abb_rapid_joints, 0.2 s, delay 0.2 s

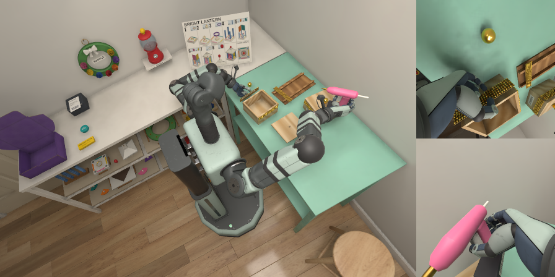R joints 135 15 39 106 34 43 71, 651 -82 241, 73 62 -29, 64 -76 0, 45, tips 12 9 104, 17 66 106, 3 66 105, -11 66 103. L joints 143 113 42 121 60 -19 53, 401 300 62, 56 -83 -1, -1 -2 100, 11, tips 14 -22 91, 15 -55 92, 6 -36 55, -8 -31 49. Torso joints 657. Base. Camera -3 -480 1173, 4 50 -86, 89 -42 -20
T_ROB_R: MoveAbsJ [135.5,14.8,38.6,105.9,33.7,43.4,71.4], vmax, fine, tool0;
T_ROB_R: g_MoveTo 44.6;
T_ROB_R: Set_thumb [12.4,8.6,104.4];
T_ROB_R: Set_index [17.4,65.7,105.6];
T_ROB_R: Set_middle [3.1,65.8,105.3];
T_ROB_R: Set_ring [-10.9,65.9,102.8];
T_ROB_L: MoveAbsJ [142.9,112.8,41.9,121.1,60.0,-18.5,53.0], vmax, fine, tool0;
T_ROB_L: g_MoveTo 11.0;
T_ROB_L: Set_thumb [14.5,-22.3,90.5];
T_ROB_L: Set_index [14.5,-55.3,91.6];
T_ROB_L: Set_middle [5.6,-36.5,55.0];
T_ROB_L: Set_ring [-8.0,-31.4,49.2];
Set_torso [656.6];
Set_base [0.0,0.0,0.0];

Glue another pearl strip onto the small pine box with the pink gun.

T_ROB_R: MoveAbsJ [135.5,14.8,38.6,106.0,33.8,43.4,71.5], vmax, fine, tool0;
T_ROB_R: g_MoveTo 29.6;
T_ROB_R: Set_thumb [14.4,18.5,103.5];
T_ROB_R: Set_index [17.5,60.9,105.3];
T_ROB_R: Set_middle [3.5,61.3,104.3];
T_ROB_R: Set_ring [-10.8,63.4,102.4];
T_ROB_L: MoveAbsJ [144.1,111.5,38.6,123.0,57.0,-16.8,55.0], vmax, fine, tool0;
T_ROB_L: g_MoveTo 0.0;
T_ROB_L: Set_thumb [14.3,-26.7,88.3];
T_ROB_L: Set_index [15.5,-49.0,89.1];
T_ROB_L: Set_middle [5.6,-36.5,55.4];
T_ROB_L: Set_ring [-8.1,-31.7,49.8];
Set_base [0.1,0.2,0.0];
